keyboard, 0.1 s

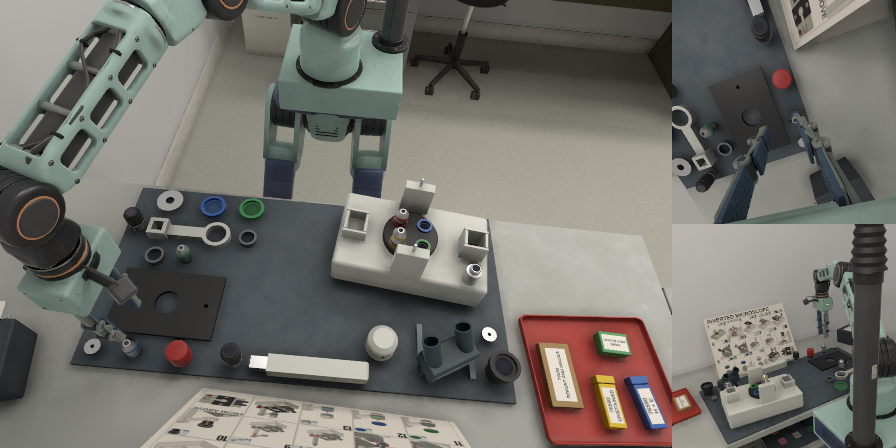R -290 630 249, 1 100 1, -17 1 -99, 42. Base. Camera 767, 4 83 56, 100 -5 0

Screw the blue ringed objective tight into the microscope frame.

> a3 f9 s2 q1
